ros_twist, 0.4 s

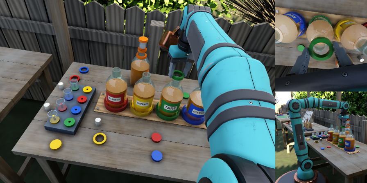R 510 -139 249, 0 0 -100, -3 100 0, 52. Camera -23 169 691, 70 -19 -69, -18 -98 9

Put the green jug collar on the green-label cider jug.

twist: {linear: {x: -0.001, y: 0.002, z: -0.001}, angular: {x: 0.00, y: 0.00, z: 0.00}}
gripper: {position: 0.047}
